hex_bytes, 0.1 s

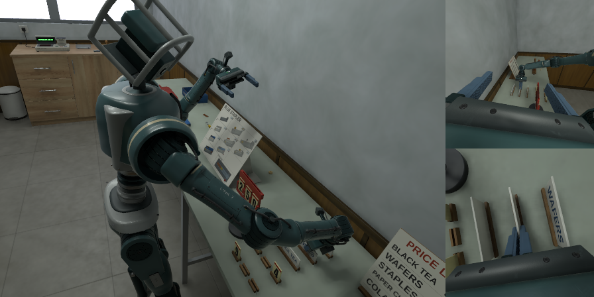R 373 799 712, -16 90 41, 91 -2 40, 3. L 109 346 1085, 57 18 -80, -82 25 -52, 110. Base. Camera 1658, 4 50 87, 100 -7 0

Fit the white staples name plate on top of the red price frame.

8188017CE800800800FFF800800800800800800000800800800
